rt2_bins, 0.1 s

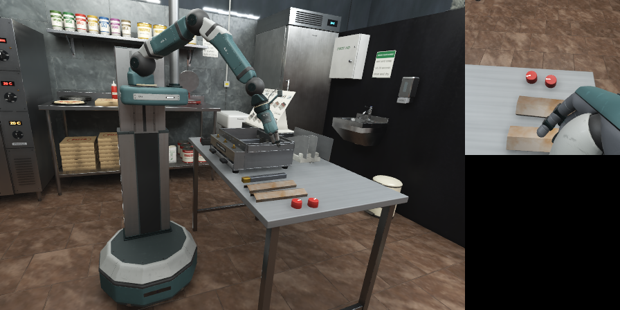R 538 470 976, -21 60 -77, 81 -33 -48, 21, tips 15 22 124, 15 72 125, 7 44 75. Base. Camera 1373 -137 1205, -86 42 -29, 42 91 6

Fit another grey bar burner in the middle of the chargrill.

0 126 128 125 129 126 131 200 128 128 128 128 128 128 128 128 128 128 128 128
